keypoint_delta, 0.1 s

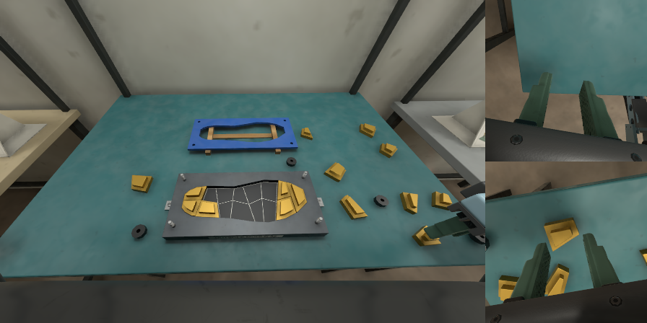R 395 330 90, 0 100 0, -100 0 -9, 37. L -456 262 107, 0 100 -1, 99 0 -17, 32. Base. Head 0 52. Camera 388, 0 78 62, 100 0 0

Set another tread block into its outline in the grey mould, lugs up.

R504503499502500501502500499 L500500501500501499500500499 B500500500
